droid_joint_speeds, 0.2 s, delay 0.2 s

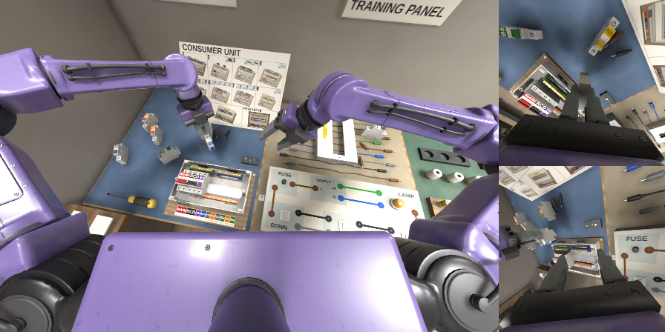R joints 103 60 86 131 -57 -70 -78, 397 -70 212, 11 52 -85, -19 -82 -53, 56. L joints 123 37 51 103 -35 -84 -77, 474 153 144, -12 -7 -99, 49 -87 0, 16. Torso joints 775. Base. Head 0 64. Camera 113 -1 620, 44 0 -90, -1 -100 0

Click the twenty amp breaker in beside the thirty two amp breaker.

[0.04, -0.59, -0.16, 0.09, -1.35, -0.01, 1.90, 0.37, -0.39, -0.03, 0.12, -0.47, 0.76, -0.18, -0.08, 1.00, -0.004, 0.000, 0.000, 0.00, 0.00, 0.00]
